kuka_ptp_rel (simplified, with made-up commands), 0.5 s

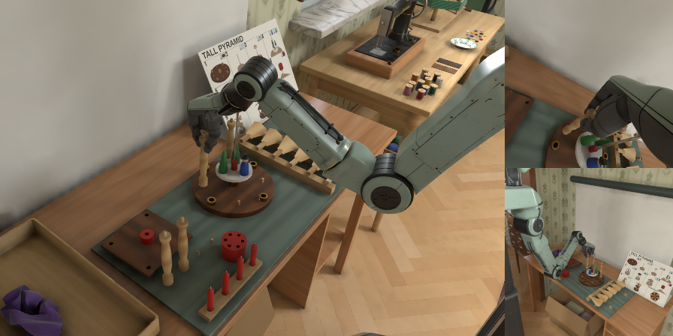R joints -21 18 106 -16 -88 22, 649 171 197, 4 0 -100, 99 -10 4, 2, tips 20 42 149, 21 70 150, 8 54 76, -13 52 67. Torso joints 703. Base. Camera 30 777 821, 48 -62 -62, -75 -66 8

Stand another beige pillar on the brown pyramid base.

PTP_REL {A1 3.37, A2 0.86, A3 -3.85, A4 1.99, A5 3.61, A6 -1.96}
GRIP(0.3)
